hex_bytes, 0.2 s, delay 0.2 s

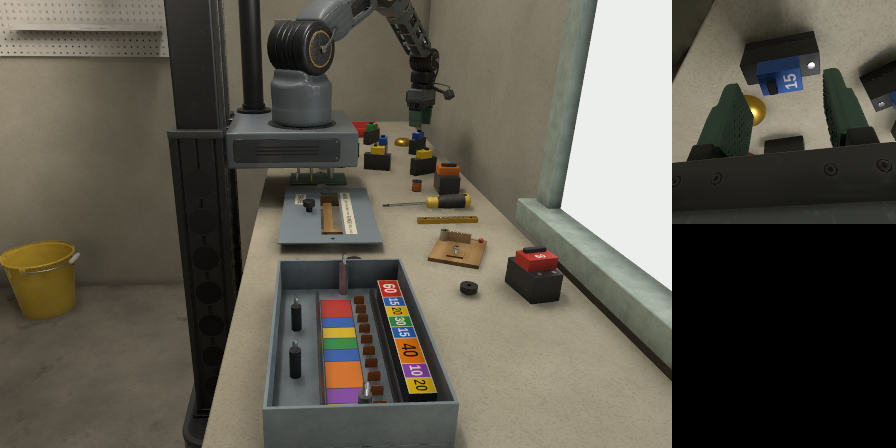R 271 302 1667, 0 100 0, -57 0 -82, 58. Base. Camera 404, 0 37 93, 100 -1 0

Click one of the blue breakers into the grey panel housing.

8038018AA81C809802CEF800800800
